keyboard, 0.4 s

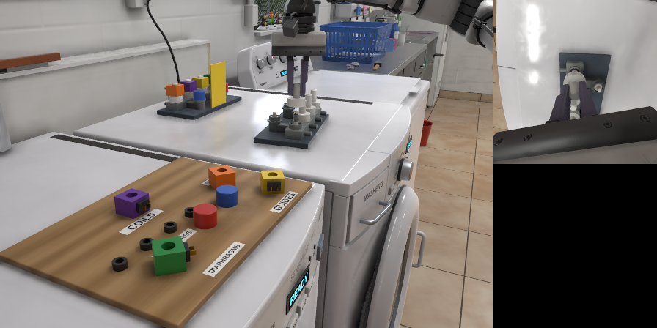R 110 193 951, 1 100 -1, -100 1 7, 15. Base. Camera 317, 0 36 93, 100 0 0

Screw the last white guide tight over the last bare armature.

> d1 f18 s1 x8
